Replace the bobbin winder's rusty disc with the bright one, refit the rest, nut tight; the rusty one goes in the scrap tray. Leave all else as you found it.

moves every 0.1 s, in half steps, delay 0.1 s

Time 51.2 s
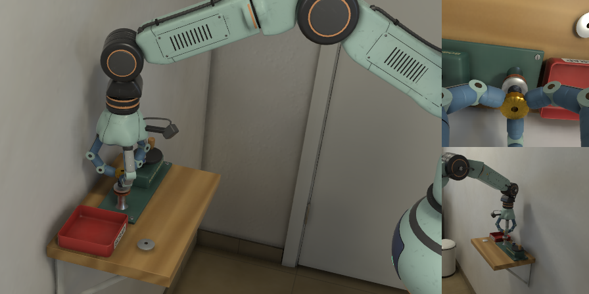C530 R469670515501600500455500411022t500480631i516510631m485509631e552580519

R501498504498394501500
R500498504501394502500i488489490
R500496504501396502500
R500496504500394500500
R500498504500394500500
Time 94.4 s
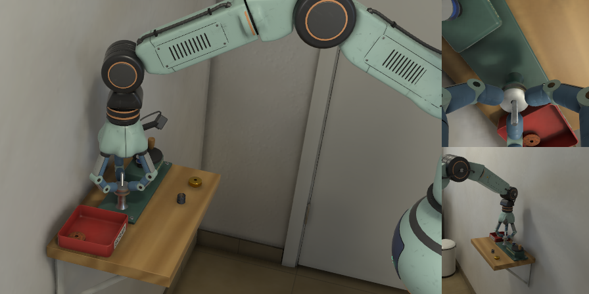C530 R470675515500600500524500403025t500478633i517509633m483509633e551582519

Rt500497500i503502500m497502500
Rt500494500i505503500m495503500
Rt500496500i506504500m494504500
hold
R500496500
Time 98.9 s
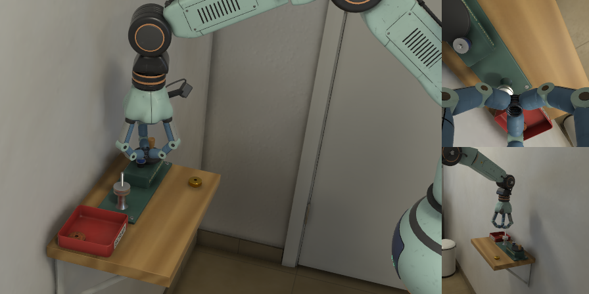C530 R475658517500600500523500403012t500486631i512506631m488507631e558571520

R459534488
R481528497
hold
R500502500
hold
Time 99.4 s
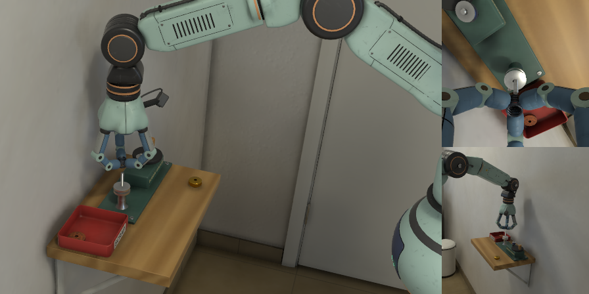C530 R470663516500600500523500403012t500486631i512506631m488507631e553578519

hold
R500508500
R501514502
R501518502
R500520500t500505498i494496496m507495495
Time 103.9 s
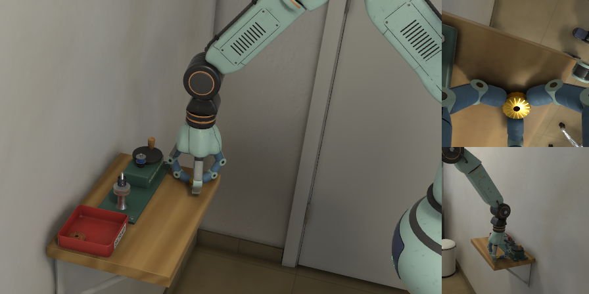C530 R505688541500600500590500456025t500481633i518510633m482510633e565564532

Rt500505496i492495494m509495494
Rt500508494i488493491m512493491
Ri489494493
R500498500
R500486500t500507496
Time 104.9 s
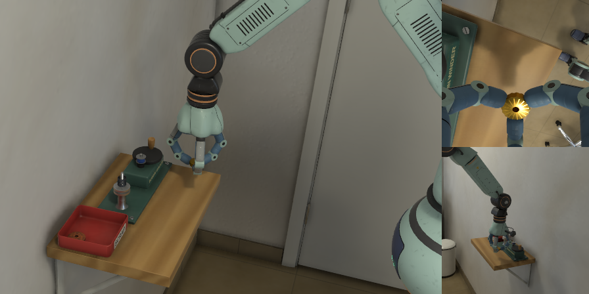C530 R504672540499600500592501461022t500482631i517509631m483509631e572557530

R443428460499482498500t500508495i487493492m513492492
R423454446500482500500t500510494i486492490m514492490
R413476437500484500500
R410488434500484500500
R411494436500484500500
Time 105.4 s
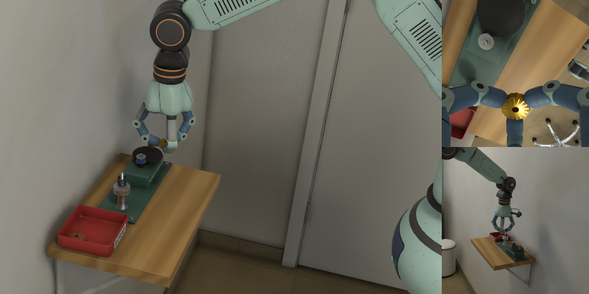C530 R484659526500600500597500476021t500482631i516509631m483509631e564564524

R415498441500486500500
R438518456498490501500
R465534475499494503500
R486526491
R495508498
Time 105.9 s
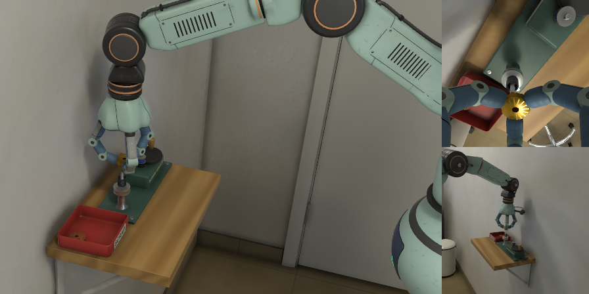C530 R470664516500600500599500484021t500482631i516509631m483509631e553578519

hold
hold
R500508500
R498516501
R498520501
R498518501
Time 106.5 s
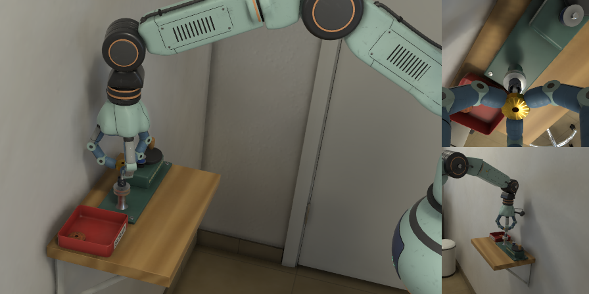C530 R470666516500600500599500484021t500482631i516509631m483509631e552579519

R501516502
R501512502500506500500
R500508500500544500500
R500504500500586500500
R500502500500606500500
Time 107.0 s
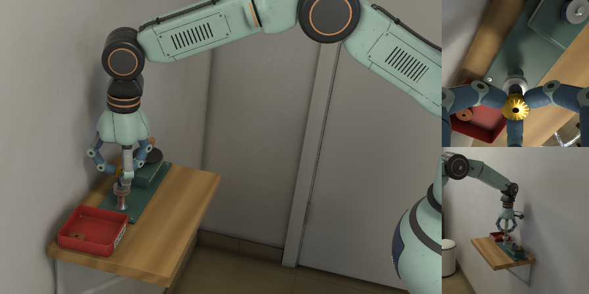C530 R470669516500600500593500463021t500482631i516509630m483509631e552580519

R501502502499610498500
R501502502499610498500
R500502500500610500500
R500502500500608500500i487492491m514491490
R500502500500610500500
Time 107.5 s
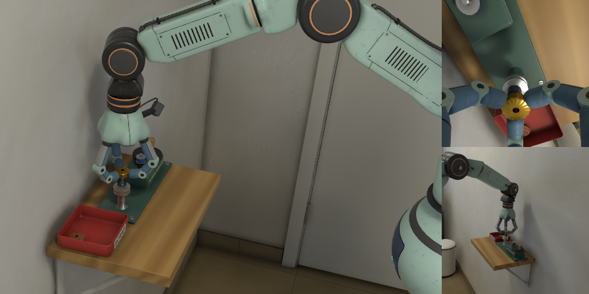C530 R470669516499600500517500401021t500482631i517509630m484509631e552579519

R498502501499610498500
R500502500499608498500
R498502501500610500500
R498502501500610500500
R500502500500610500500
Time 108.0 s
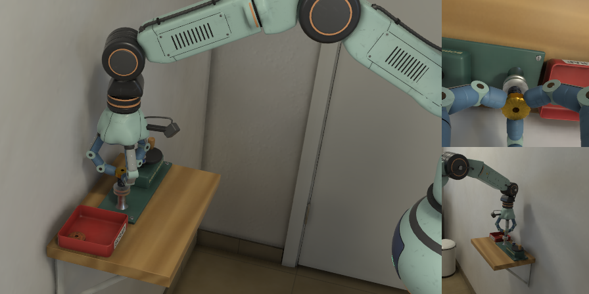C530 R470669516500600500425500434021t500482631i517508630m484509631e552580519

R498502501500610500500
R498502501498610501500
R498502501498608501500
R498502501500610500500
R498502501500610500500
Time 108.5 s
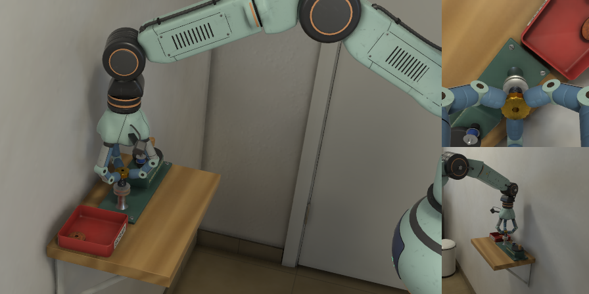C530 R470669516500600500404500529021t500482631i517508630m484509630e552580519

R498502501500608500500
R499502503500610500500
R498502501500608500500
R498502501500602500500t500508496i489495494m510493494
R499502503500568500500t500503499i496498498m504497498
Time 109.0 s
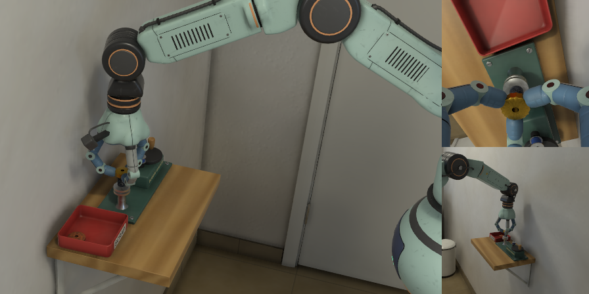C530 R470669516500600500474500597021t500482631i517508630m484509631e552580519

R499502503500530500500t500499500i501500500m500501500
R498504501500510500500t500497500i503501500m498502500
Rt500496500i503502500m497502500
hold
R500500500
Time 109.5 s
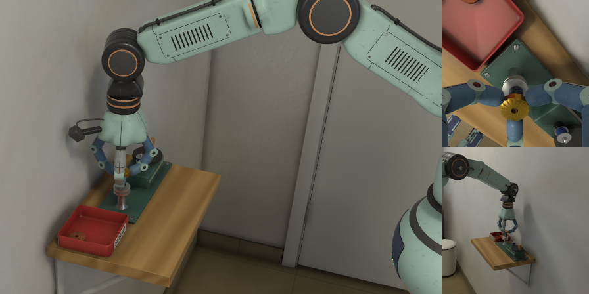C530 R470670516500600500497500600027t500478631i519509631m481510631e552580519

R500498500500492500500t500499500i501501500m499501500
R500498500500456500500t500499501i501502501m498501501
R500500500500416500500t500499501i501502501m498502501
R500500500500398500500t500499501
R500500500500396500500i501501501
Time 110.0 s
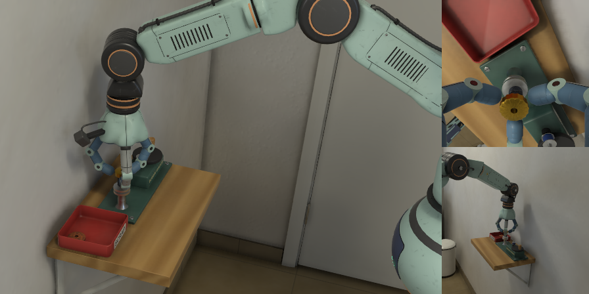C530 R470670516500600500456500590033t500475632i521512632m479512632e552580519

R500500500500396500500
R500500500500394500500
R500498500500394500500
R500498500500396500500
R500500500500396500500
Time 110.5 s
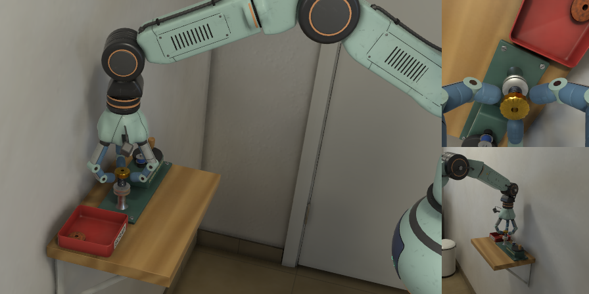C530 R470669516500600500401500514035t500475633i522512632m478513632e552580519

R500500500500394500500
R500500500500394500500
R500500500500396500500
R500500500500394500500
R500500500500396500500
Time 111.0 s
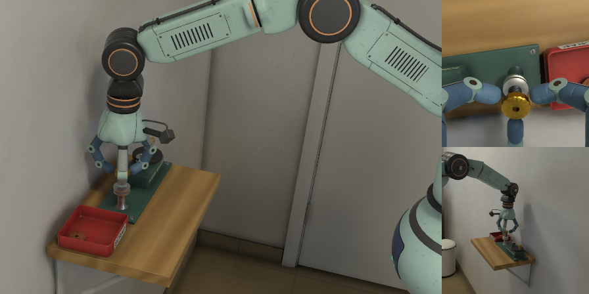C530 R470669516500600500433500425035t500475633i522512632m478513632e552580519

R500500500500394500500
R500500500500396500500
R500498500500396500500
R500498500500394500500
R500500500501394502500
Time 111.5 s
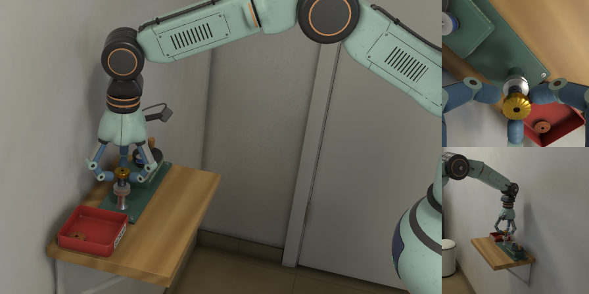C530 R470669516500600500525500403035t500475633i522512632m478513632e552580519

R500500500501402502500t500506500i496498500m504498500
R500500500500428500500
R500500500500458500500i496498500
R500500500500478500500t500503500i496498500m504498500
R500500500500490500500t500500499i497498499m503498499
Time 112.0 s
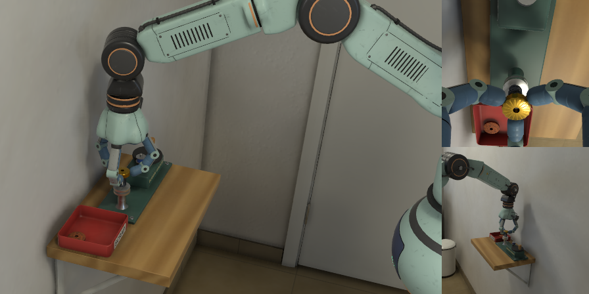C530 R469669516500600500580500440026t500480633i518511633m481511632e552580519

Rt500505496i491494494m509495494
R500500500500506500500t500510493i485491489m515492489
R500500500500544500500t500511493i484490488m517491488
R500498500500584500500i484492488m516492489
R500498500500604500500
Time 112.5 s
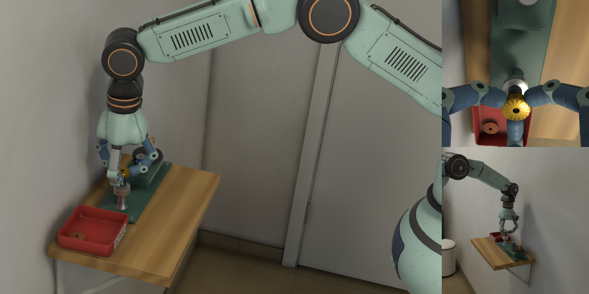C530 R470670516500600500573500431022t500482631i517508632m483510631e552580519

R500498500500608500500
R500498500500608500500
R500498500500608500500i483494489m514491490
R500498500500608500500
R498498501500608500500
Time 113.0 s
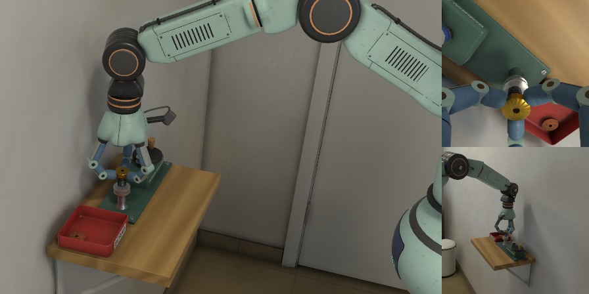C530 R470670516500600500473500404022t500482631i517508631m483510631e552579519

R498498501499606498500
R498498501500608500500
R498498501500608500500
R498498501500608500500
R498498501500608500500
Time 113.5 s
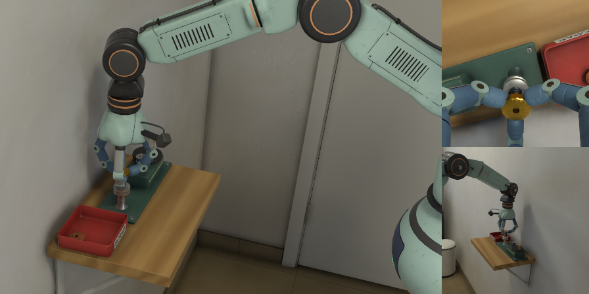C530 R470670516500600500404500471022t500482631i517508631m483510631e552580519

R498498501500610500500
R498498501498608501500
R497498503498608501500i483495488
R499498503500608500500
R499498503500608500500
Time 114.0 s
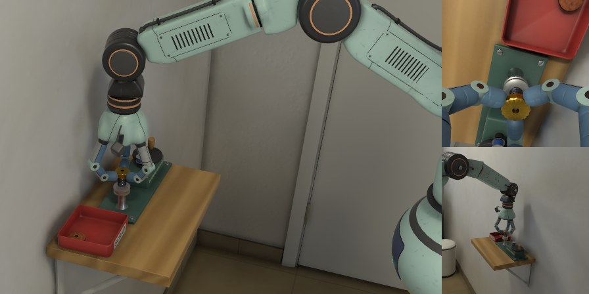C530 R470670515500600500424500565022t500482631i517508631m483509631e552580519

R499498503500608500500
R499498503500600500500t500507495i487496492m511493492
R499498503500566500500t500503499i495499498m504498498
R499498503500530500500t500499500i501500500m500501500
R501498502500510500500t500497500i503501500m498502500
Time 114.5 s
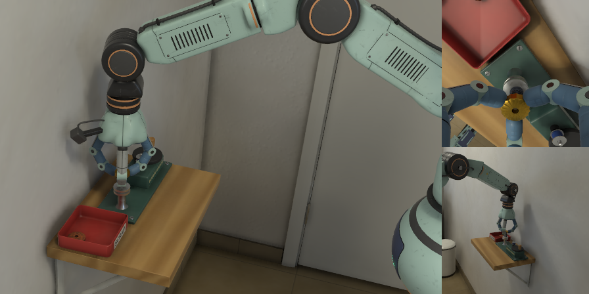C530 R470670516500600500494500600023t500481632i517508632m482509631e552580519

Rt500496500i504502500m497502500
Rt500497499
Rm499501500
R500500500500492500500t500499500i501502500m499501500
R500500500500456500500t500499501
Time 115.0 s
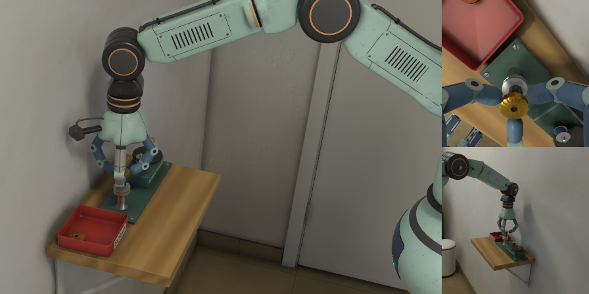C530 R470669516500600500496500600032t500476631i521510632m479511632e552580519

R500500500500418500500t500499501i501502500m499501500
R500500500500398500500t500499501m499501501
R500500500500394500500i500501501
R500500500500394500500
R500500500500394500500
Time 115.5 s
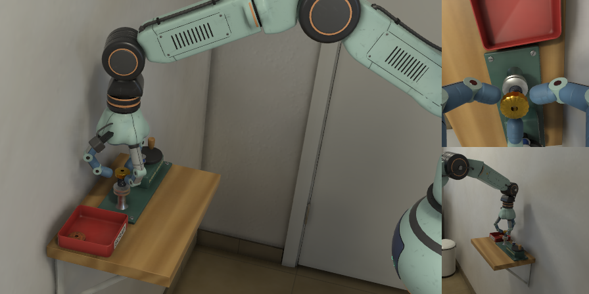C530 R470669516500600500425500566035t500475633i522512632m478513632e552580519

R500500500500396500500
R500500500500396500500
R500500500500396500500
R500500500500394500500
R500500500500394500500
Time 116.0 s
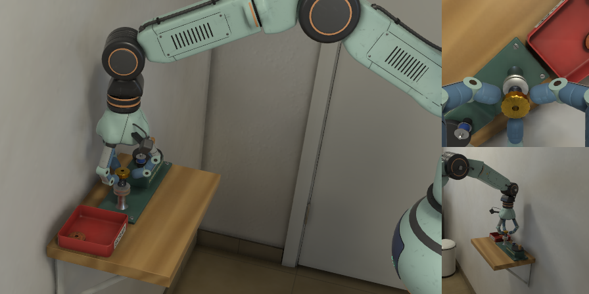C530 R470669516500600500401500485035t500475633i522513633m478513633e552580519

R500500500500394500500
R500500500500394500500
R500500500500396500500
R500500500501396502500
R500500500501394502500
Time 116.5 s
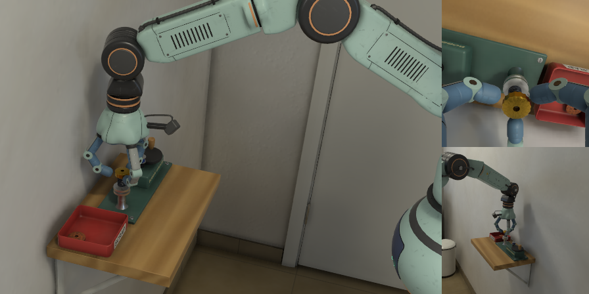C530 R470669516500600500467500406035t500475633i522513633m478513633e552580519

R500500500500394500500
R500500500500394500500
R500500500500394500500
R500500500500400500500t500505500i495497500m504498500
R500500500500428500500
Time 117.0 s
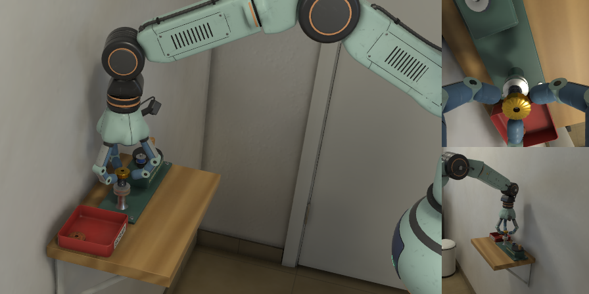C530 R470669516500600500560500420035t500475633i522512633m478513633e552580519

R500500500500458500500t500505500i495497500m504498500
R500500500500478500500t500503500i496498500m504497500
R500500500500490500500t500503500i500500499m501500500
Rt500502497i493496495m506497496
R500500500500506500500t500507494i487492490m513493491
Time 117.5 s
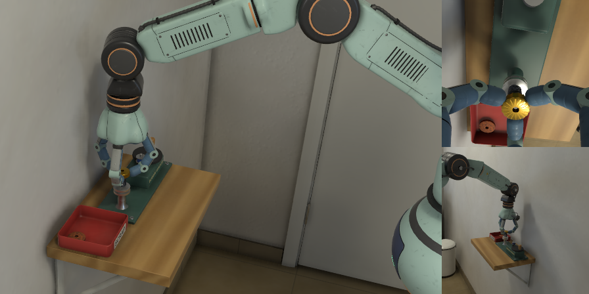C530 R470669516500600500581500442025t500481633i517510633m482510633e552580519

R500500500500544500500
R500498500500584500500t500506496i488493492
R498498501500604500500t500507496i487493492
R498498501500608500500t500508495i486493490m513492491
R498498501500608500500t500509495i484492489m514491490
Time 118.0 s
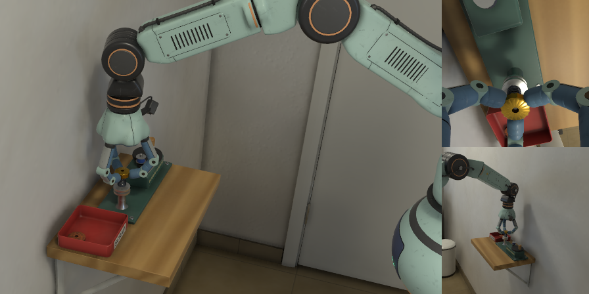C530 R470670516500600500541500409022t500481631i516509632m484510632e552580519

R498498501500608500500t500510494i483491488m515491489
R498498501500608500500
R498498501500606500500
R499498503500608500500i482492488
R501498502500608500500
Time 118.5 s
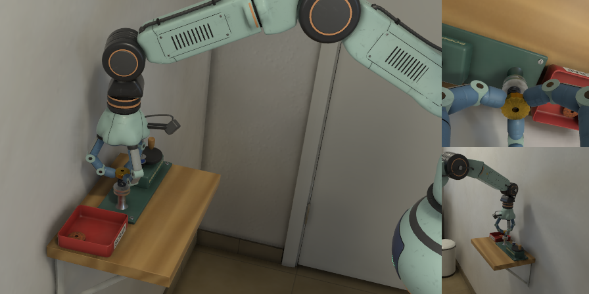C530 R470670516500600500446500416021t500481631i517508632m484510631e552580519

R500498500499608498500
R498498501499610498500
R499498503500608500500
R499498503500608500500
R498498501500608500500
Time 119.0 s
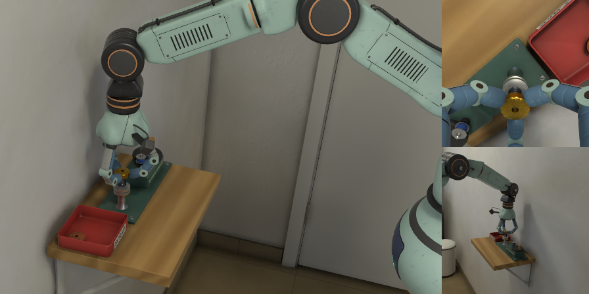C530 R470670516500600500401500511021t500481631i517508632m484509631e552580519

R500498500500608500500
R501498502500608500500
R501498502500608500500
R500498500500608500500
R500498500500600500500t500508495i487495492m511493492
